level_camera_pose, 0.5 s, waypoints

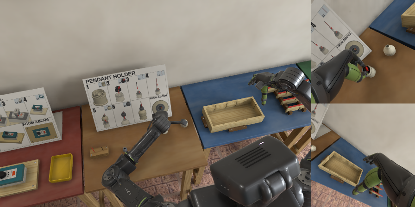R 411 847 679, 0 100 0, -22 0 98, 96, tips 15 -12 123, 21 106 124, 4 106 125, -13 107 122, -28 104 102. L -4 1085 667, 0 100 3, 4 3 -100, 3, tips 15 -33 124, 16 -57 126, 7 -45 63, -10 -43 56, -22 -42 51. Base. Camera 1137, -4 80 60, 100 4 0
R603712420500600500478500598096t500500500i500500500m500500500r500500500l500500500 L499771417500600503504503400003t500500500i500500500m500500500r500500500l500500500 B500500500

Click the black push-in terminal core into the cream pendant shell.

L499771417500600504504504400015t500507500i499490499m500501507r500502506l501502505
